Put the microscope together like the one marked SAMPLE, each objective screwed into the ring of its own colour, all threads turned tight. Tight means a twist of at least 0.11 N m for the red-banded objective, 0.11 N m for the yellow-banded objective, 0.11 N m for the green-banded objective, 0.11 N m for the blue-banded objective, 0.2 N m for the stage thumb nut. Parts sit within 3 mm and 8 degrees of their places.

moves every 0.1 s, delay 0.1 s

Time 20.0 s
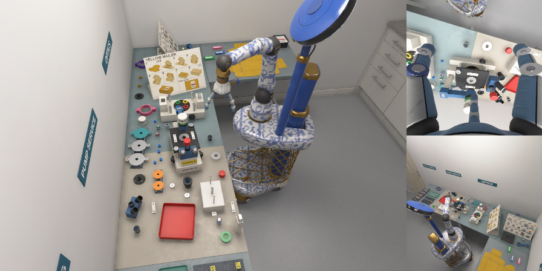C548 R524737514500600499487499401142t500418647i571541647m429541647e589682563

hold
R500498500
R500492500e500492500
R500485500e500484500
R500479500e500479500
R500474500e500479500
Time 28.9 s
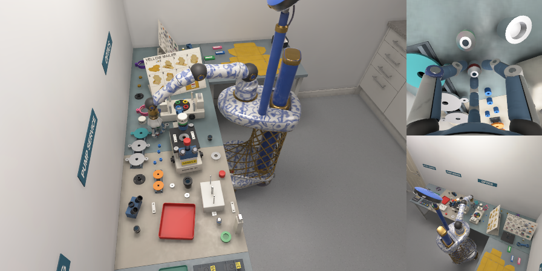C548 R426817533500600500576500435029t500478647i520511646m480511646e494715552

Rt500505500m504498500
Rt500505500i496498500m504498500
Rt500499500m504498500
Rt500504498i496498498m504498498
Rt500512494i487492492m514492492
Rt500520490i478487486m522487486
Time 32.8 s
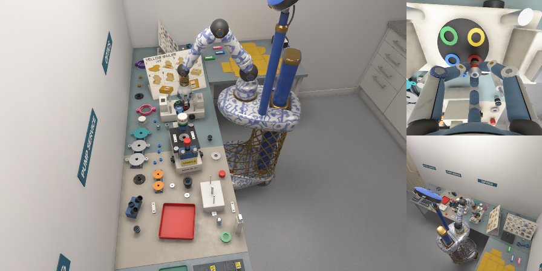C548 R470794581499600501594501466019t500484646i516509645m485509645e521667580

R500507499
R500507500500504500500
R500503500498523496500
R500499501497544493500
R500499501499554494500
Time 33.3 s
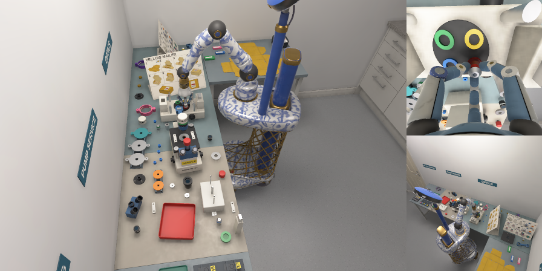C548 R470797581503600499583497445019t500484646i516509645m485509645e518670580

R501499500502555497500e498503483
R501499500504555498500
R501499500504556498500
R501499500504556498500
R501499500504556498500
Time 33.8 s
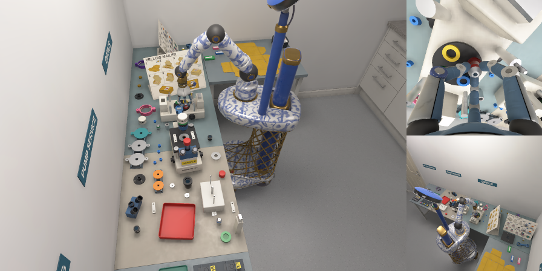C548 R470797581506600498495498400019t500484646i516509646m485509645e517671571

R500499499504555498500e500504480
R500499499504555498500
R500499500504556498500
R500499500504555499500e500506481
R500499500504555499500
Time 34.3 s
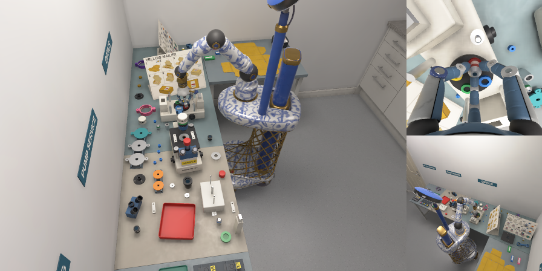C548 R470797581507600498416504446019t500484646i516509646m486509645e517674564

R500499500504556499500
R500499500504556498500i475487484m522485486e500509480
R500499500504555498500
R500499500504555498500
R500499501504556499500e500512479
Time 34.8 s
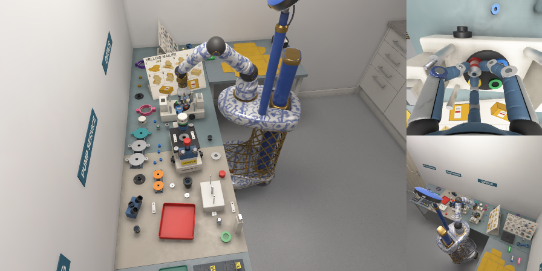C548 R471797581507600497416507554019t500483646i516508645m485509645e517679551

R500499501505555499500
R500499501505555498500
R500499501504555498500
R500499501504556499500e499516481
R500499501504556499500
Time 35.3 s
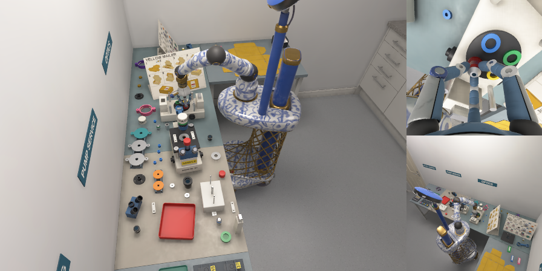C548 R471797580506600497505503600019t500483646i516508645m485508646e517686541

R500499502504556498500i476488485m523485484
R500499502504555498500
R500499502505556498500e500519483
R501499502505555498500
R501499502504555498500
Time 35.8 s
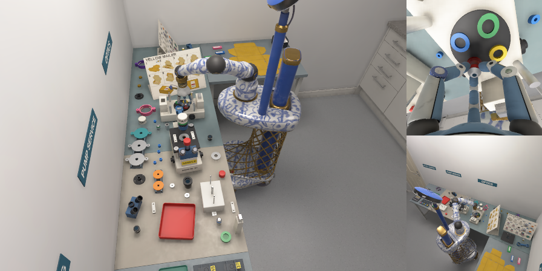C548 R470797580506600497583496555019t500484646i515509645m484508646e517693534

R501499502504556498500m524485482e499517487
R501499501504557498500e499524484
R501499501505556498500
R501500501504552498500t500515493i482489489m519488488e499518490
R501499501502532498500t500505498i494496497m507496497
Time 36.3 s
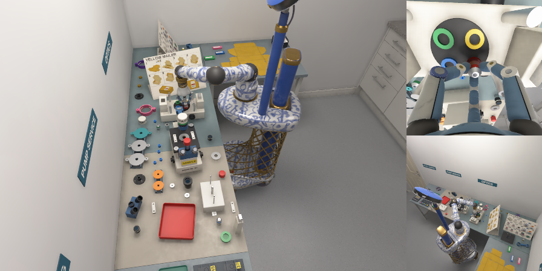C548 R470797581506600498585494447019t500484646i515510646m484508646e517705525

R501499501501512499500t500499500i500500499m499500500
Rt500499500i501501500m499500500
Rt500498500m499500500
Rt500498500i502501500m499500500
Rt500494500i505503500m496502500
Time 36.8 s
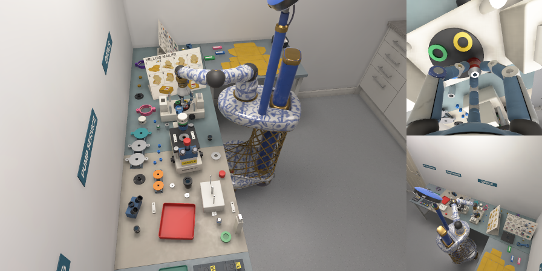C548 R470797581506600498573494432024t500481646i517511646m481510647e517706525

Rt500493500i506503500m494504499
Rt500494500
Rm497502500
Rm500501500
Rt500499500
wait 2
R500495500498477500500
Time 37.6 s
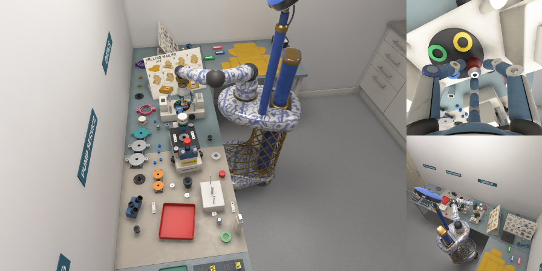C548 R471797581506600498573494432038t500473646i523514646m477514646e517706525

R500491499495453501500e502483509
R500489499495445501500e503480510
R500489500495444501500e504479511
R500492500495444502500e503480512
R500497501495444502500
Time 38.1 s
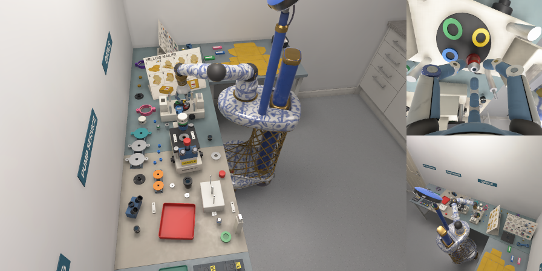C548 R470793580507600496600493501038t500473646i523514646m477514646e518697529

R500500501496445502500
R500500500496444502500
R500499500496444502500e502484514
R500499500495444502500
R500500500495444502500e501485516
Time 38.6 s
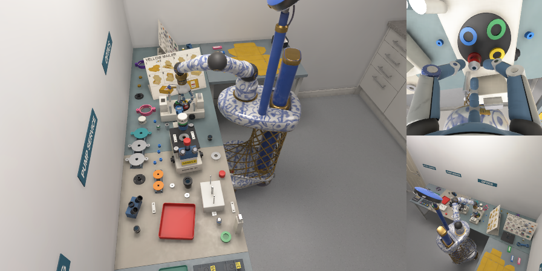C548 R470792580507600497539500592038t500473646i523514646m477514646e519686539

R500500500496445502500
R500499500496445502500
R500499500495444502500e501486519
R501500501495444502500
R501500500495444502500
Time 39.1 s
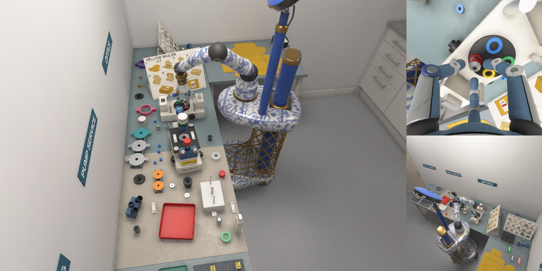C548 R470792581507600496440507580038t500473646i523514646m477514646e519678549

R500499500496444502500e500490518
R499499500496444502500
R500500500496444502500
R500500501495445501500
R500499500495444501500e500494517
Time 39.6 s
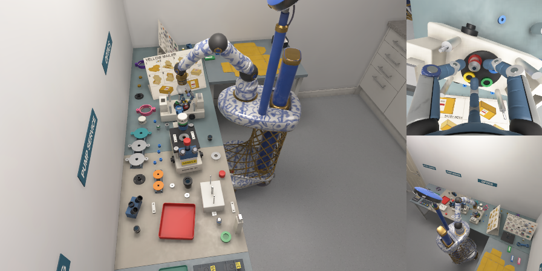C548 R470792581507600497400507498038t500473646i523514646m477514646e520673557

R500499500495444502500
R501500500496445502500
R500500501496445502500
R500500500496445502500e500497515
R500499500495444502500
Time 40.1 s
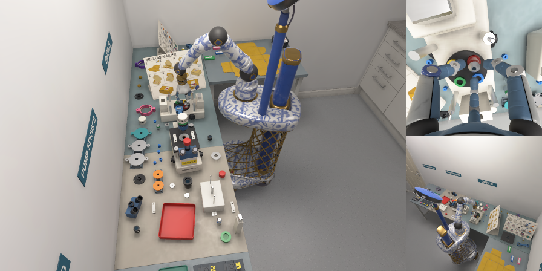C548 R470792581507600497461500408038t500473646i523514646m477514646e520670569

R501499500495444502500
R500501500496445502500e499498514
R500505500496444502500
R500509500496444501500t500502500i499499500m501499500
R500511501495444501500t500504500i497498500m503498500
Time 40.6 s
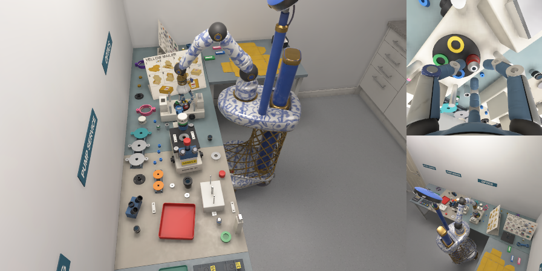C548 R471793581507600497561493421038t500473646i523514646m477514646e518670578

R500511500495448502500t500504500e494504523
R500506500497468502500t500504500i497498500m503498500e497503518
Rt500504500i497498500m503498500
R500500500500499500500t500504500i497498500m503498500
Rt500504500i497498500m503498500
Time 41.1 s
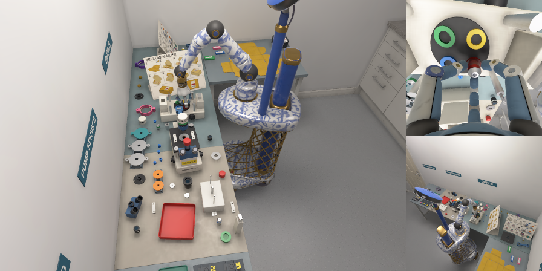C548 R470797581507600497595492471029t500479646i520511646m480512646e517671585

Rt500504500i497498500m504498500
Rt500499500i497498500
Rt500499500i496498500m499500500
R500499500500504500500t500505498i495497498m505497498
R500499500502523499500t500514494i485492491m516491491e500499500
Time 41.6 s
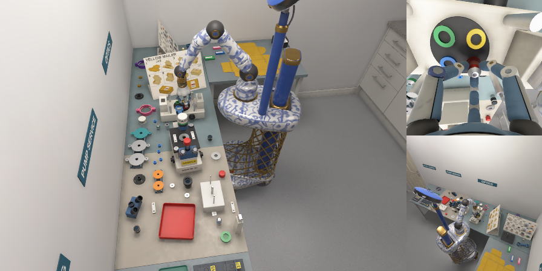C548 R470797581507600497595492468023t500481647i516509647m482510647e517671584

R500500500504544499500t500517493i482490489m520489489
R500500500504554498500t500516492i480490488m519488488
R501499500504555498500t500517491i478489486m521486486
R500500500505555498500t500519490i476488484m523485485
R500499499505556498500t500520489i475488483m523484484
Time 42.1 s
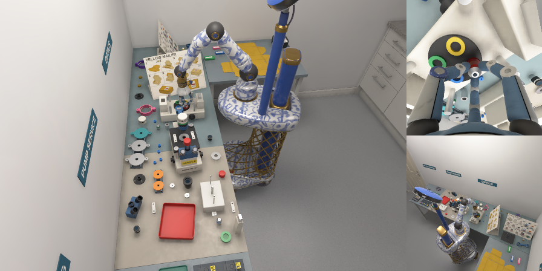C548 R470797581507600496539494408019t500484646i516508646m485510645e516671581

R500499499504556498500i474488483e501502481
R500499500504556498500
R500499500505555498500
R500499500505556498500
R500499500505555498500
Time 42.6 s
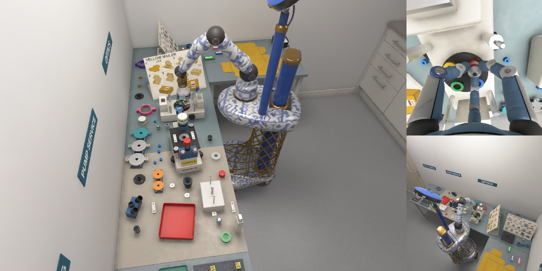C548 R470797581507600497440501420018t500483646i516507646m486510645e517672571

R500499500504555497500e499506479
R500499500504555497500
R500499500505556498500i474490484m521485486
R500499500505556498500
R500499500504555498500
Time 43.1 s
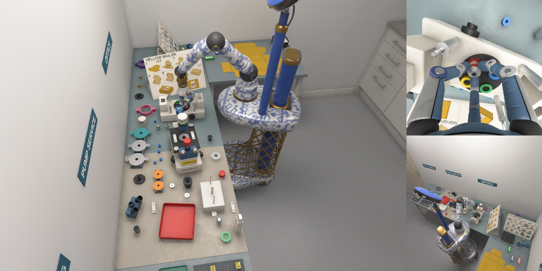C548 R470797581507600497403507522018t500483646i516507645m485509645e517675559

R500499500504556498500e499510479
R500499501504555497500
R500499500504555497500
R500499501505555497500i475491485
R501499501505556498500e500514479
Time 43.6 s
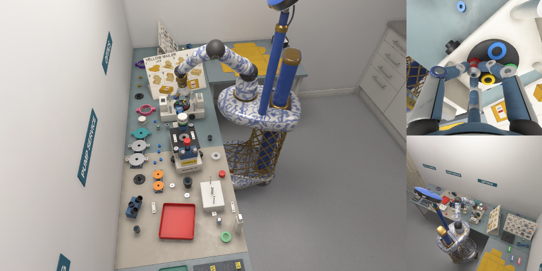C548 R470797580507600496470506595018t500483646i515507645m484509646e516681549

R501499500505556498500
R501499500504555498500t501521488i476491486m524486484
R501499501504555498500
R501499501504556498500e499517482
R501499500504556497500
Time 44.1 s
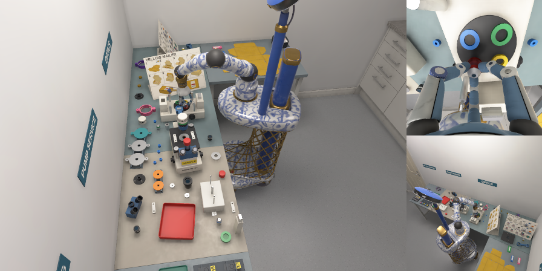C548 R470797581507600497560499580018t500483646i514508645m484509646e517686541

R501499500504556497500
R501500500504555498500
R501499500505556498500e500517485
R501499500505555497500e500524481
R501499499504555498500
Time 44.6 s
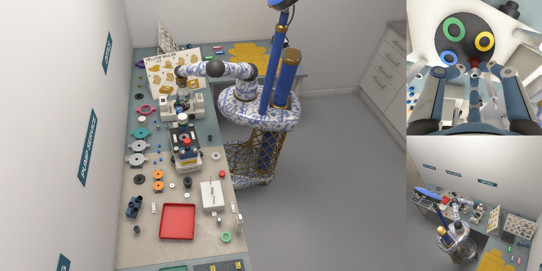C548 R470797581507600497597492478018t500484646i515509645m484510646e516698530

R501499499504552498500t500515492i481491489m519488488e500517489
R501500499502532498500t500505498i493497497m507495497
R500499499501512499500t500499500i500501500m499500500
Rt500499500i500501500
Rt500499499i500502499m498501500
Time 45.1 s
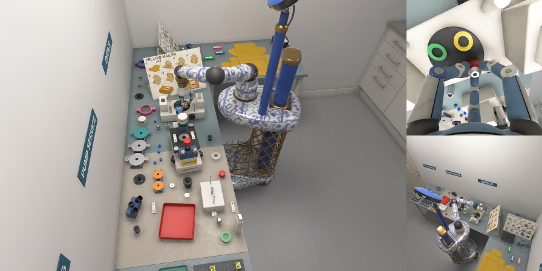C548 R470797580507600496574492433022t500482646i517509646m483510646e516703527

Rt500499499i501502499m498501500
Rt500495500i504503500m495503500
Rt500492500i506504500m495503500
Rt500493501
Ri503501500m497501500
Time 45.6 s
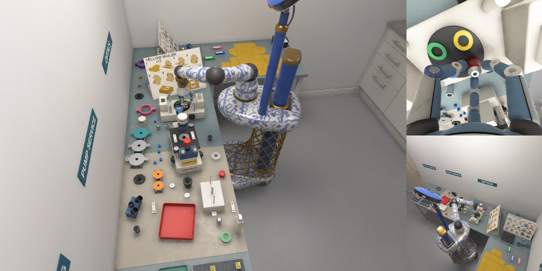C548 R470797580507600496574492434036t500474646i522513646m478513646e516703527

hold
hold
R501495501498477501500
R501491501496453502500e504482508
R501489501496444502500e505480509
R500489500496444502500e505479511
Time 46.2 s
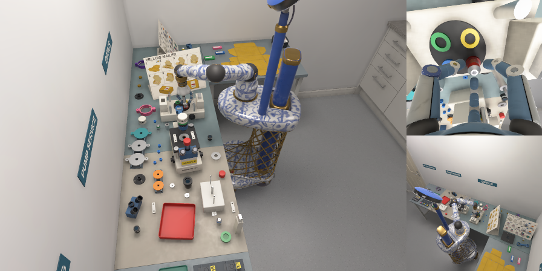C548 R471795581507600496596492473038t500473647i523513646m477514646e517697530

R500493499495444502500e504479513
R500497500496444502500e502482514
R500499501496444502500
R500500500496444502500
R500500500496444502500e501485516
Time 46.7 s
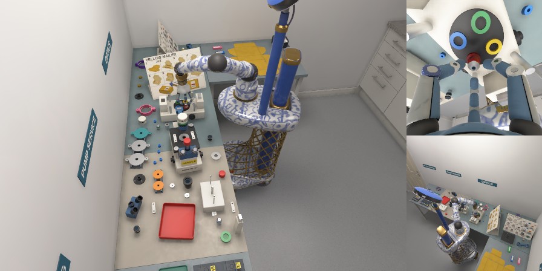C548 R471792581507600497571497571038t500473647i523513646m477514646e519686538

R500499500496444502500
R500499500495443502500
R500500501495444501500e501487518
R500500500496445502500
R500500499496444502500
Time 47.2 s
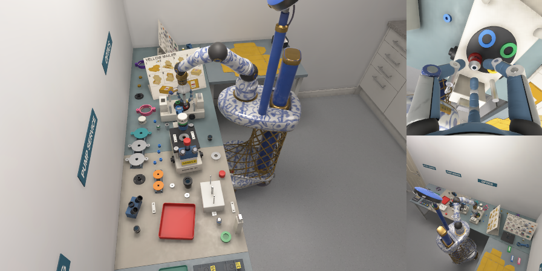C548 R470792581507600497473505596038t500473647i523513646m477514646e519679548

R500499500496444502500e500489519
R500499501496444502500
R500500500495443501500
R500500500495444501500e500493518
R500500501496444502500
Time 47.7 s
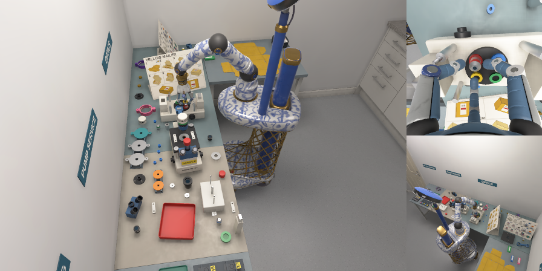C548 R470792581507600496403508523038t500473647i523513646m477514646e519673559

R501499500496444502500
R500499500496444502500
R500500500496444502500
R500500500496444501500e499497515
R500499500496444501500
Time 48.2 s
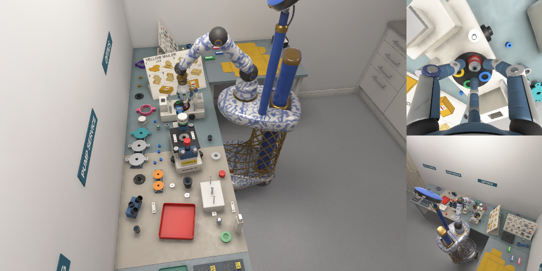C548 R471792581506600497432502426038t500473647i523513646m477514646e520670569

R500500500495444502500
R501500500495444502500e500497515
R500499500496444502500
R500500500496443502500
R500505501496443502500
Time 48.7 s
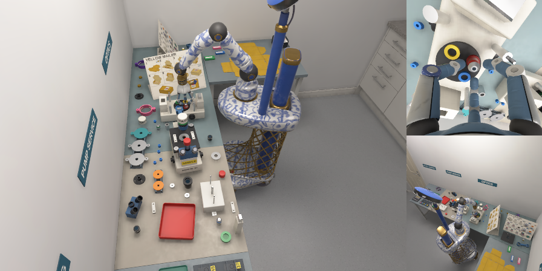C548 R471792581507600497531495405038t500473647i523513646m476514646e520669577

R500509501496444501500t500503500i499499500m502499500
R500511499496444501500t500505500i497498500m504498500
R500510500496448502500t500505500e494505522
R501507500497467501500t500505500i497499500m504498500e496504519
R500502500t500505500i497499500m504498500e499501508
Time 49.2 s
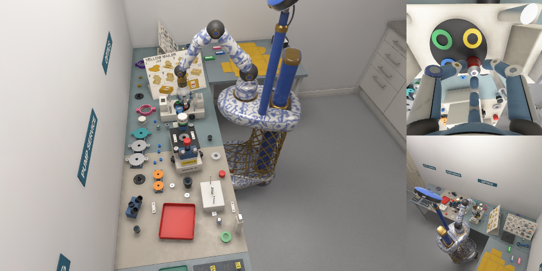C548 R471797581507600497596493475031t500478647i521512646m480512646e516671587

Rt500505500i497499501m504498500
Rt500505500i497498501m504497500
R500500500500504500500t500500499i496498500m504497500
R500500500501524500500i495497500m500499500e501500500
R501500500503546499500i495497500
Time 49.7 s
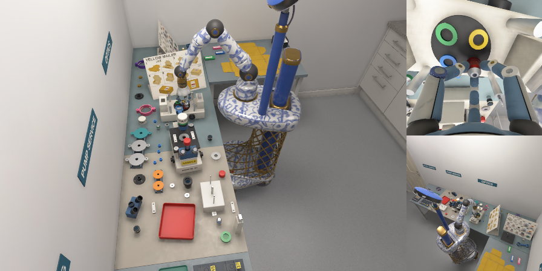C548 R470797581507600497596492472023t500481647i517510647m483510647e516671588

R501500501504556498500t500506498i495497497m506496497
R500500500505558498500t500514494i486493491m518489490
R499499500505558498500t500521490i477488484m526484483
R500499500504558498500t500521489i475487483m527482481
R500499500504558498500i474488483
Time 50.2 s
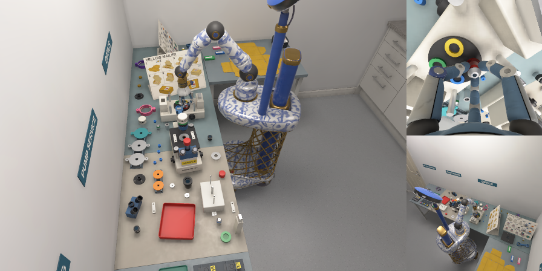C548 R471797581507600497534495406019t500483646i516507646m485510646e517671581

R500499500505558498500m525482482e500502479
R500499500505559498500i474489483
R500499500504559498500m524481482
R500499501504559498500
R500499501505558497500e499505478
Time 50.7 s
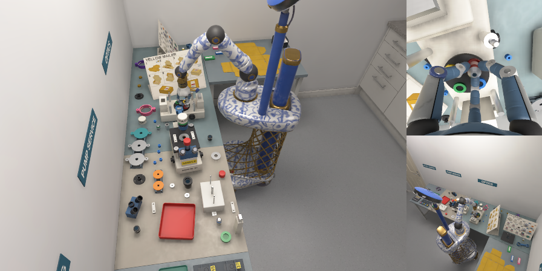C548 R471797581506600496424502435018t500483646i516507646m486510646e517672570

R500499501505557497500
R500499501504558498500i473491483m523481483
R500499501504558498500
R500499501505558497500e500508478
R501499501505558497500
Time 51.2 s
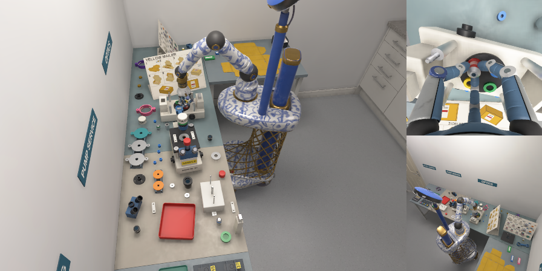C548 R470798581506600496408507538018t500483646i515506645m485509646e516676559

R501499501504558498500
R501499501504559498500i474492485m524481483e500511478
R501499501505558497500
R501499501505558497500
R502499501504558498500i476491486m526482481
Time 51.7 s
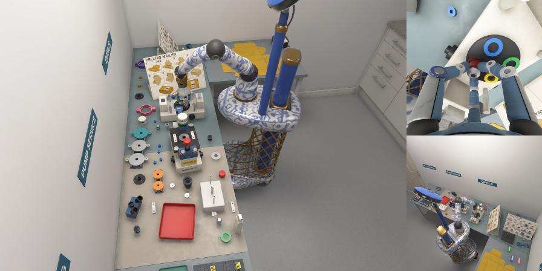C548 R470798580507600497491504600018t500483646i513508645m483509647e516681548

R502499501504559498500e500514480
R502499500504559497500
R502499500504558497500
R502499500504557497500e500516481
R502499500505558497500
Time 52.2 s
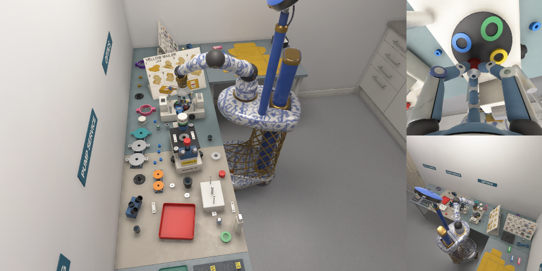C548 R470798581506600496584497553018t500483646i513509645m483509647e516689538

R501499499505555498500i477490486m528482480
R501499500502534499500
R501499500500512499500i474491484m525479480
hold
Ri473493484m523478480
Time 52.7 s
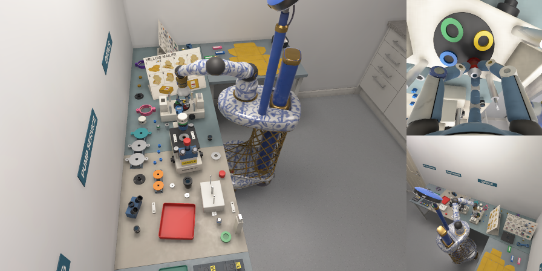C548 R470798581506600496600493493018t500483646i516506646m486511647e516693534

hold
hold
R501499500501506500500
R501499500501512499500i473494485m524477480
R501499500501515499500
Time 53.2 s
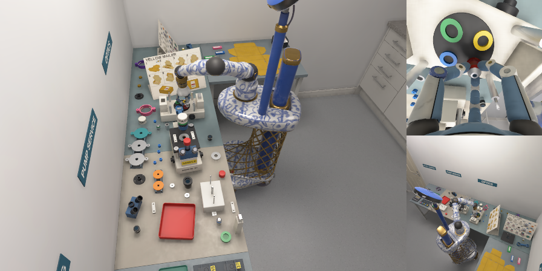C548 R470798581506600497599493490018t500483646i516507646m486511647e517694534

R501499501501514499500i472496484m523476479
R501499500500509499500m522475480
Re500503498
Ri472498485m521473480
R501499500500501500500
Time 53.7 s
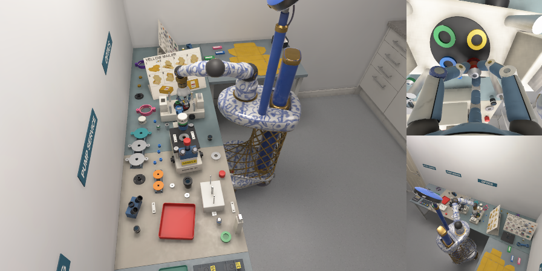C548 R470798581507600497596492473018t500483646i516505645m487512647e516696532

Rt500515493i479495489m519481485
Rt500505498i492499497m506493496
Rt500499500i501500500m499500500
Rt500499500i501501500m499500500
R500499500t500499500i501502500m498501500
Rt500499500i501502500
Rt500495500i504504500m494502500
Rt500493499i504505500m493501499
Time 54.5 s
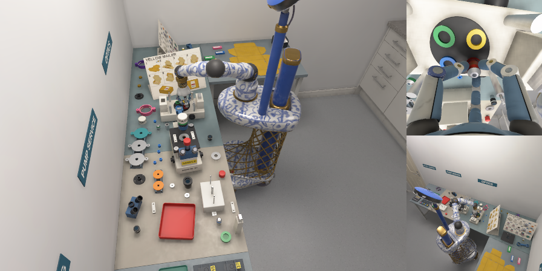C548 R471797581507600497596492472026t500479646i519507646m484514647e516696532

Rt500495500i504505501m494500500
Rm497499500
hold
Ri500501500m499499500
Ri500501500
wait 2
R500487500t500499500i501501500m499500500
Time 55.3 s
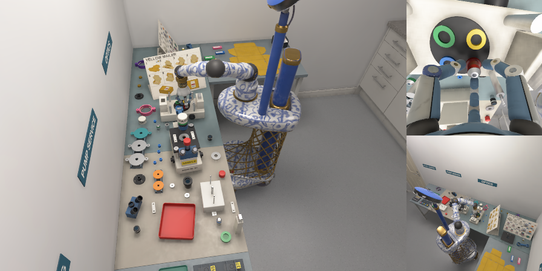C548 R470797581507600496596492472036t500474646i522513647m477513647e516696532

R499474501500499500500
R494463508500492501500
R486458517499484501500
R481457523498471501500e497481523
R479458527498461502500
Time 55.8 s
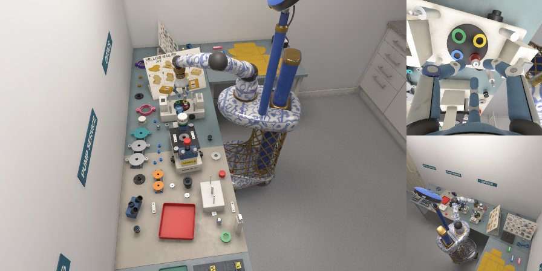C548 R466780585506600497599494489038t500473646i523513647m477513647e519688536

R479462526499456503500
R480465525499455503500
R480467525499455503500
R479467526499455503500e496488529
R479466527500455503500e494492529
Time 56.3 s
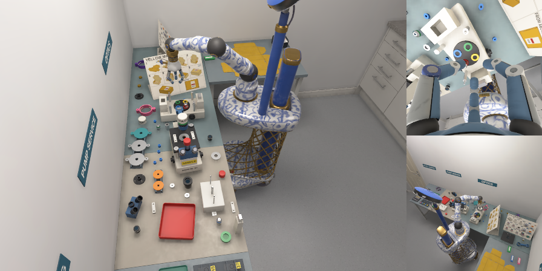C548 R454758601502600499569499573038t500473646i523513647m476513647e517677556

R477465528500457502500e492495531
R476467530500465502500e488500532
R477473529500475502500e485505529
R483485521500486501500
R490497513
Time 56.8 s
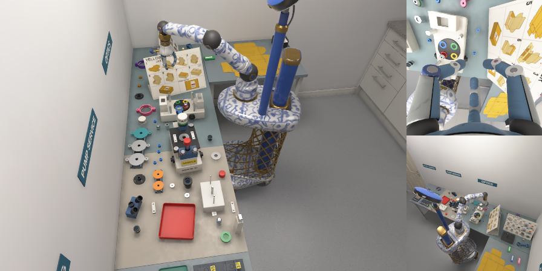C548 R442743616500600500519500598038t500473646i523513647m476513647e511677571

R495501506
hold
R500500500
hold
hold
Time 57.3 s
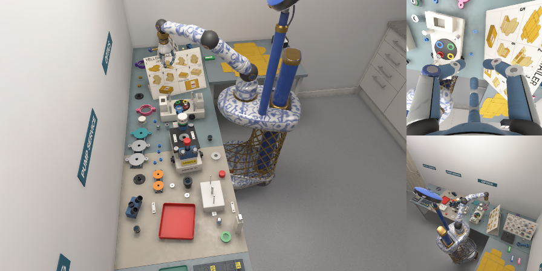C548 R441743617500600500519500598038t500473646i523513647m476513647e509679572

B502494496
B504485490
B507474483
B510463476
B512454470
